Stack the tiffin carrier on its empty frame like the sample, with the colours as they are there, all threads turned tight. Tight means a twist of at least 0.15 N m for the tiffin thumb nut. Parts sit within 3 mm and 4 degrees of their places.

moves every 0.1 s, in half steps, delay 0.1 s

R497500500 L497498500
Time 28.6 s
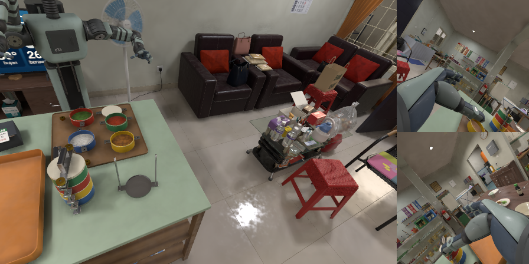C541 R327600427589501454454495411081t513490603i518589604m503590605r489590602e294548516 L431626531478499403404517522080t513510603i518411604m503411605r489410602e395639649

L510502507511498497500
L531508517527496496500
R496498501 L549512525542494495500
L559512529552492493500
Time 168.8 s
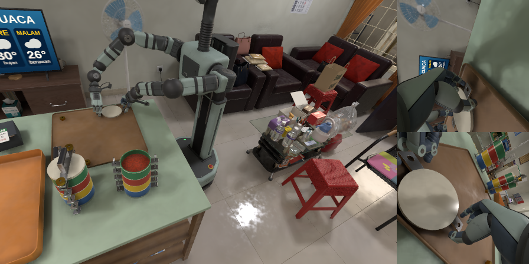C541 R379695483485599492544500410025t513513604i513565605m505537562r492534556e413603543 L413696499463591482543499410025t513487604i513435605m505463562r492466556e487616446

R504500501500500503500t500505500i500495500 L501502501503502500500t500495500i500505500
R504502501t500509500i500492500 L501506501t500492500i500508500
R504502501t500505500i500495500 Lt500495500i500505500
R503500500t500504500i500495500 Lt500496500i500504500r499500499
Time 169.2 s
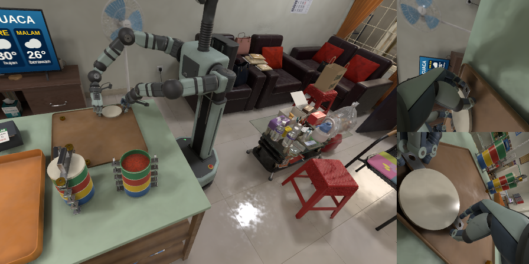C541 R379696484484598493544500410016t513519604i513560605m505537562r492534556e413602542 L412697500463592483543500410017t513481604i513440605m505464562r492466556e487617446

Rt500504500i500495500 Lt500501500i499500500r499500500
Rt499500500i500499500 Lt500498500i500503500
Rt500505499i501495499m500500499r500500499 Lt500496500i500504500
Rt500510497i501490497m500500497r500500497
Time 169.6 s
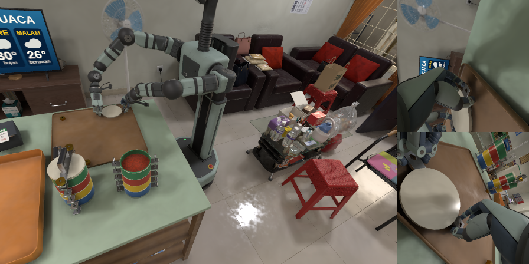C541 R379696484484598492544500410012t513522605i513556605m505537562r492534556e413603542 L412697500463592483543500410014t513480604i513442605m505464562r491466555e487617446

Rt501514496i502487496 Lt500496499i501504499
Rm500500497r500500497 Lt500492498i501509498m500500498r500500498
Rm500500497r500500498 Lt501488496i502513496m500500497
Rr500500498 Lr500500497
Rm500500497r500500498 Lt501488497m500500497
Rr500500498 Lr500500498
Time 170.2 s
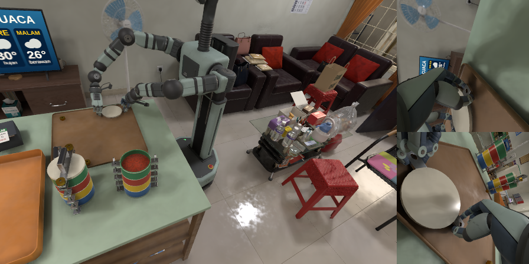C541 R379696484484598492544500410008t513525604i513554605m506537557r492534551e413603542 L412697500463592483543500410008t513476604i513446605m505463559r491466553e487617446

R503494500 L503494500m500500497r500500498
R503472500500502500500m500500498r500501498 L503474500r500500498
R503448500 L503448497e509476489
R501428493500508500500 L507428485500508500500t501489497i501511497m500500498r500499498e516462482
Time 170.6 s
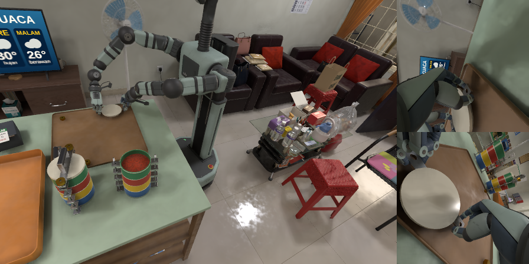C541 R379690484484598492543500410008t513525604i513554605m506537554r492534549e414598543 L412691499463592483543500410008t513476604i513446605m505463556r491466550e488614445

R502418484500514500500m500501498r500501499 L509418469500514500500
R500416477501520501500 L510418453500520500500
R499418473501524501500 L510418445501524501500t501490497i502510497m500499498r500499498
R499420473500524500500 L509420444501526501500
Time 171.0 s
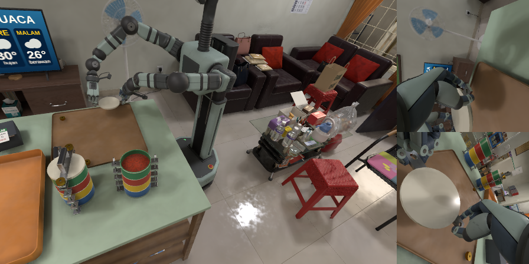C541 R379674480483598495532501405009t513525604i513554605m506538553r492535548e418588544 L414676492461591488531500405008t513476604i513446605m506463554r491465549e492604441

R499420473500524500500 L508420442500526500500t500491498i501509498
R500420475503526500500 L508420442499524499500t501492498r500499499
R500418475501526501500 L508420442501524499500
R502420473500524500500 L508420442501526499500t501493498i501508497
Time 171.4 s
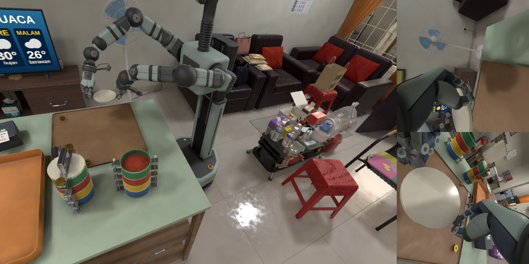C541 R378657474482598499513501401009t513525604i513554605m506538552r492535548e425577543 L414658479460591496512501401009t513476604i513446605m506462553r491464547e499594437

R502422473500524500500 L506420441500526500500t501494499i501506498
R502420473501526501500 L505422442500524500500t501495499i501505499m500500501r500500501
R503424477501524501500 L505426448500524500500t501493498i501506498r500501501
R504438482500520500500 L505438459500520500500t501492498i501508498
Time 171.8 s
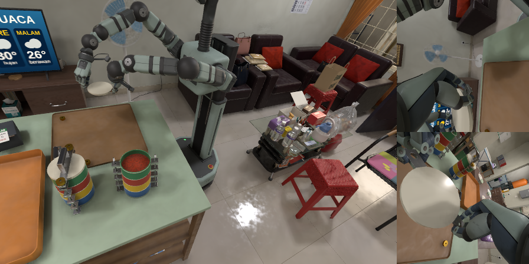C541 R378640468482598503494502400009t513525604i513554605m506538552r492535548e432569542 L415640466460591504493501400010t513476604i513446605m506463553r491464547e501587439

R503454486500514500500 L503454469500514497500
R501476493 L503476483500508497500t502491498i502509498m500500499r500499499
R500492500500502500500 L504494496500502500500
L504500501
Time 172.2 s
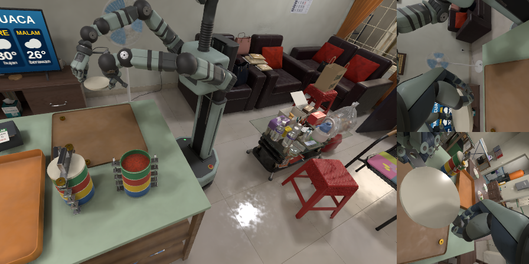C541 R379632465483598504485502401009t514525604i514554605m506538552r492535548e436566540 L415632460461592508484502401009t513476604i513446605m506463553r491464547e499585444

Lt502492498i501508498
Lt501493498i500507498 B500501501
Lm500500501r500501501 B503509511
Lt502494499i501506499 B507523528
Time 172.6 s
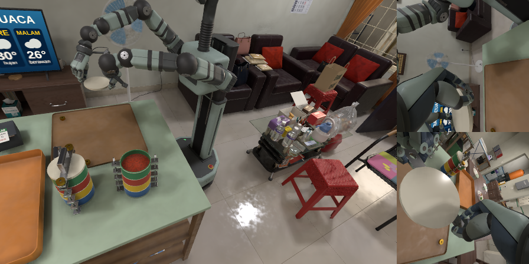C541 R379631465483599504485502401009t514524604i514554605m506538552r492535548e436566540 L415632460461592507485501401009t513476604i513446605m506463552r491463547e499585444

Lm500500502 B510537544
Lt502495499r500500501 B511545554
Lt501496499i500505498m500500502 B511544553
Lt501497500i500504499m500500502r500501502 B509536543
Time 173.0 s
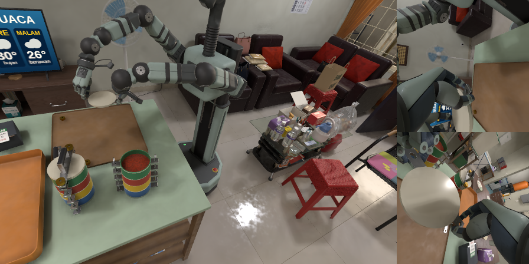C541 R403632422482598502502503400009t514525604i514554605m506538552r492535548e447566507 L439633423460591502501502400010t513476604i513446605m506463555r491464548e524585422

Lt501498499i500502499m500500503r500501503 B506521525
Lt501496499i500503499 B503509511
Lt501497499i500503499 B506511516
R493502507 Lt502494499i501505499 B513524533
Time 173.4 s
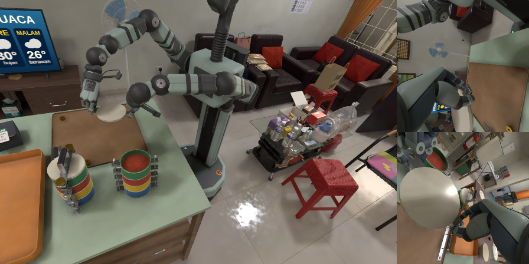C541 R411631411483599500508501400009t513525604i514554605m506538552r492535548e451566495 L448632414460592498507501400010t513477604i513445605m506463557r491465551e534585415

Lt502491498i501509498m500500499r500500499 B519537549
Lt502490498i502510498m500500498r500499498 B520543554
Lt501491498 B519540550
Lt501492498i501508498m500500498r500499498 B514529536
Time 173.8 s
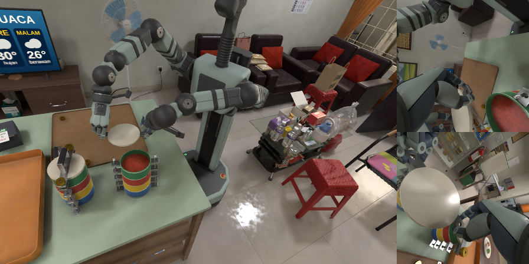C541 R437633375482598499522503402009t513525604i513554605m506538552r492535548e461567471 L472633383460592494521503402009t513476604i513446605m506463556r491465550e553585401

Lt501495499i500505499 B506513517
Lt501497499i500503499
Lm500500502r500501501
Lt500498499i500502499m500500503r500501503
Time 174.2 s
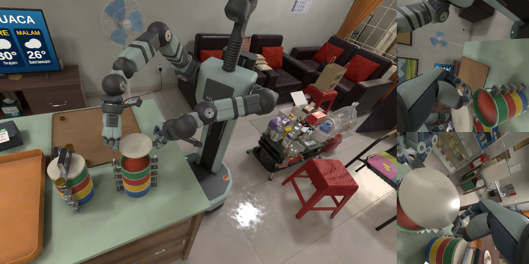C541 R444631369483599497526501403009t513525604i513554605m506538552r492535548e467566460 L479632379461592491525501403010t513477604i513445605m506463555r491464548e564584396

Lm500500503
Lt501495499i501505499
Lt501492498i501508498
Lt502488497i502511497m500500498r500500498
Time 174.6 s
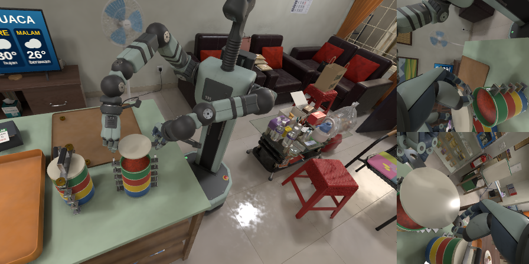C541 R446632367483598497526502404009t513525604i513554605m506538552r492535548e468566459 L481633376461592492525502403009t513476604i513446605m506463558r491465551e564585395

Lt501489497
Lt501490498m500500497
Lt501491498i501509497r500499498
R501514501 L503516500t501492498i501509498m500500498
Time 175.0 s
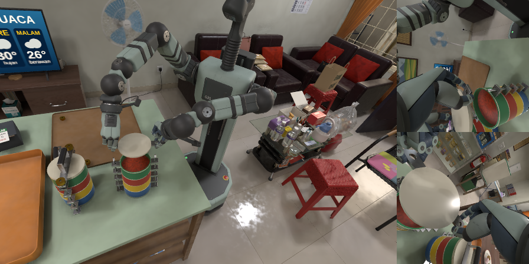C541 R445632368483598497526502403009t513525604i513554605m506538552r492535548e468566459 L480632377461592491525502403009t513476604i513446605m506463555r491465549e564585395

R499534504 L500534503i501508498m500499498r500499498
R497544506500502500500 L497544506500502500500t501493498i501507498
R497546506 L496546504t501494499i501506499
R499538504 L499538504t501495499i501505499m500500501r500501501
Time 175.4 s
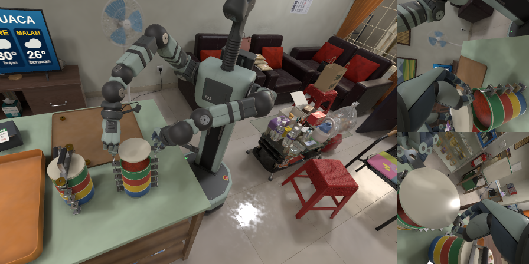C541 R444639368483598497525502403009t513525604i513554605m506538552r492535548e467568458 L479640377461592492524502403009t513476604i513446605m506462553r491464547e563587394

R500526503 L503526503m500501502r500501502
R503518503 L504520501t500496499i500504499m500501503
R503516503 L503516503t501497499i500503499r500500502
R503514503 L503514503t501498499m500500503r500501502
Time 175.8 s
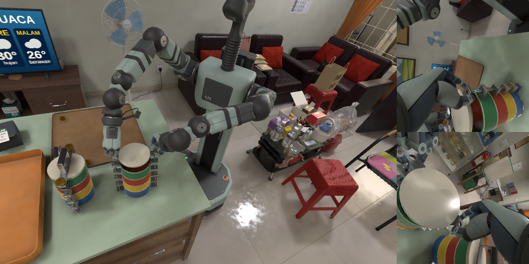C541 R444645368483598497525502403009t513525604i513554605m506538552r492535548e466570456 L479647377461592492524502403009t513476604i513445606m506463555r491465549e563590393

R503514503 L503514503i500503499r500501503
L503510503t501495499i501505499m499500502
R503502500 Lt500491498i501508498m499500500r501500500
Rt500503499i500496499r499501499 Lm500500498r500499498
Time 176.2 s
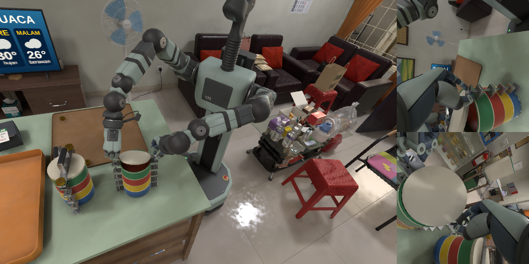C541 R444648368483598497525502403000t513531602i514548603m506538552r492535548e465571455 L479649377461592492524502403007t514476604i513449605m505463557r491466552e563592392

R501498504t500502500i500498500 L501498504t499500501i499496501m500500505r500501504
Rt501501500i500499500 Lt499501501i499493502r500501505
Rt501501500i500499500
Rt500500501i499501501m500500501r500499501 Li500498500
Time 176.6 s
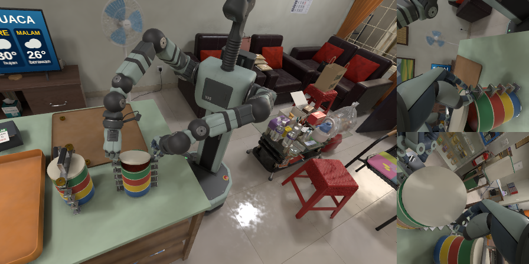C541 R444648368483598497525502403001t513529603i514549603m506538552r491536547e465571455 L479649377461592492524502403010t513477605i513445606m505463562r492466555e563592392

Rt500499501m500500503r501499502
Ri500501501m500499504r501499503
Rm500499504r500499503
Rt500497501i500502501m500499506r500499505
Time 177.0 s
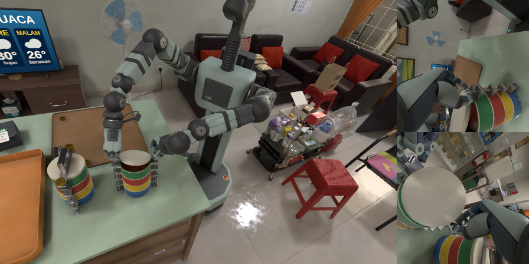C541 R444648368483598497525502403003t513528604i513551605m506537556r492535549e465571455 L479649377461592492524502403010t512477605i513445605m505463562r492466556e563592392

Rt499496500i499504500m500500504r500499505
R503500503i499504500m500501503r500499504
R501502501t500498500m500500502r500500503 L503500503
R501502501i500501500 L503502503
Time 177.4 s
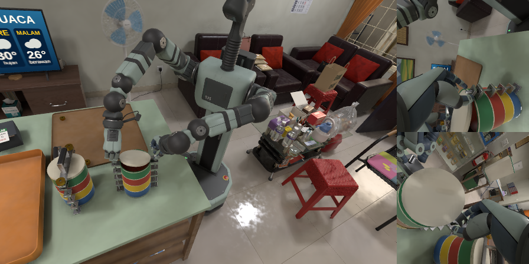C541 R444648368483598497525502403008t512525604i513555605m506537560r492534555e465571455 L479649377461592492524502403009t512476605i513445605m505463562r492466556e563592392

R503502500i500499500 L503504500
R503502500m499500501 L503504500
R503502500 L503502503
R503502503
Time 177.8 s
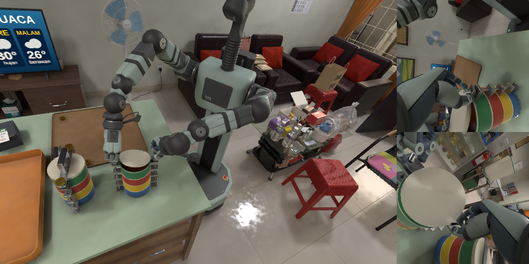C541 R444649368483598497525502403009t513524604i513554605m505536562r492534556e465572455 L479650377461592492524502403009t512476605i513445605m505463562r492466556e563592392

L503500503
hold
Lt501499499
hold
R501498501
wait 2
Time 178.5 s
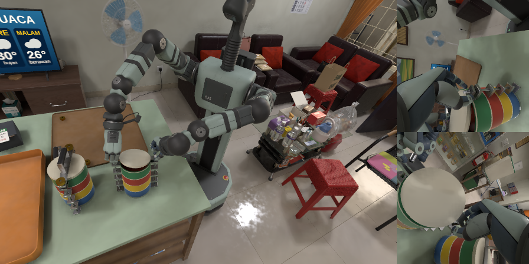C541 R444650368483598497525502403009t513524604i513554605m505536562r492534556e465572455 L479651377461592492524502403009t513476604i513445605m505463562r492466556e563592392

hold
L501498504
hold
L501498504
Lt500498500
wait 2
Lt500498500
R501498504
R500498506 Lt500497500
R500498506
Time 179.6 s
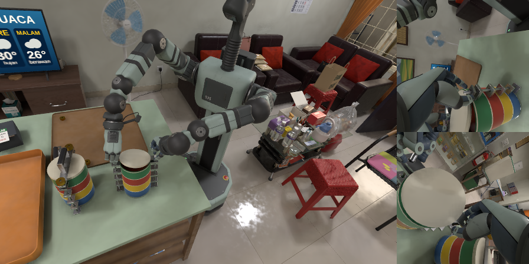C541 R444650368483598497525502403009t513524604i513554605m505536562r492534556e465572455 L479650378461592492524502403009t513476605i513445605m505463562r492466556e563592392

R500498506
R501498504
hold
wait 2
R501498504
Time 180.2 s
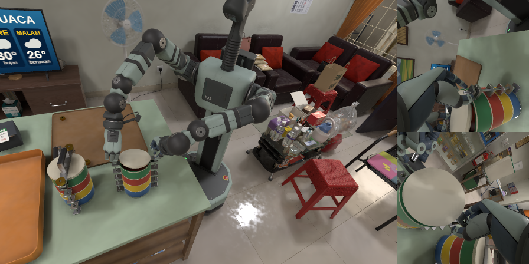C541 R444650369483598497525502403009t513524604i513555605m505536562r492534556e465571455 L479650378461592492524502403009t513475605i513445605m505463562r492466556e563592392

Rt500499500i500501500
Rt500496500i500504500 Lt500503499i500497500
R503498500t500493500i500506500 Lt500507499i500493500
Lt500508499
R504500499i500504500 L503500503t500506500
Lt500502500
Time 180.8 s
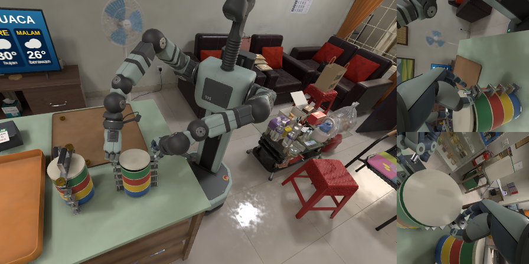C541 R444650369483598497525502403017t513519604i513561605m505536562r492534556e465571455 L479650378461592492524502403017t513481604i513440605m505463562r492466556e563592392

Lt500500501
R501496501497498500500 L503498503497498500500
R501494501493498499500i500499500 L503500503493498499500
R503492503489500497500 L500502503489500497500
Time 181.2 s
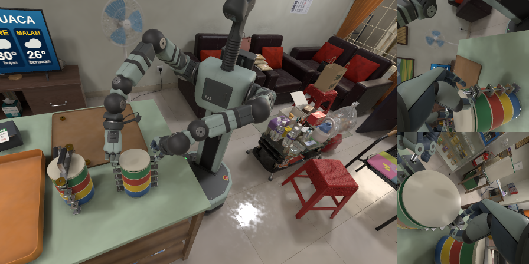C541 R444650368483598497526501403019t512517604i513562605m505536562r492534556e465572455 L479651378461592491525501403020t512483605i513438605m505463562r492466556e563592392

R504490504484502496500 L500506503484500496500
R503490503482502496500 L500506503482500496500
R503490503479500496500 L500506503479502496500
R503490503482500496500 L500506503482502496500
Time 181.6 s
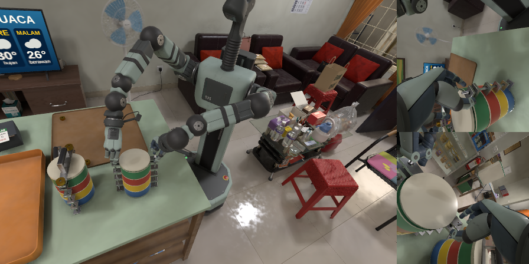C541 R444648368486598484525488404019t512517604i513562605m505536562r492534556e461570460 L479652377464591479524488404019t512483605i513438605m505463562r492466556e562587395

R503494503489500497500 L501504504489500497500
R501496501493500499500 L503500503493500499500
hold
R504498501
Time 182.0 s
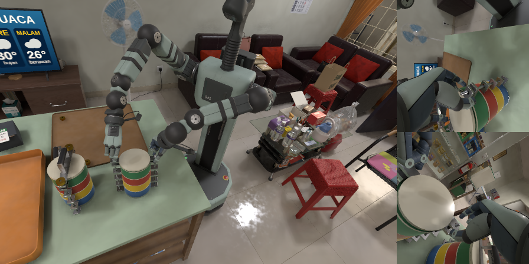C541 R444647368488596475525479405019t512517604i513562605m505536562r492534556e459570461 L479653377466590472523479405019t512483605i513438605m505463562r492466556e561585397

hold
hold
hold
R501506501 L501500501
R501512501
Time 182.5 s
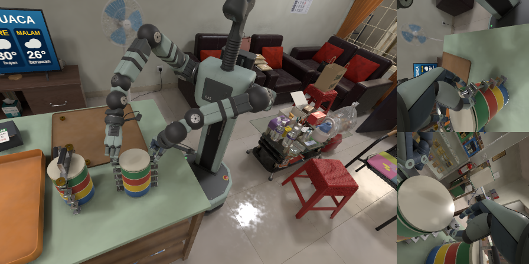C541 R444647368488596475525479405019t512517604i513562605m505536562r492534556e459570461 L479653378466590472523479405019t512483605i513438605m505463562r492466556e561585397

R501514501
R503514503
R503510503
R503508503 L503500503
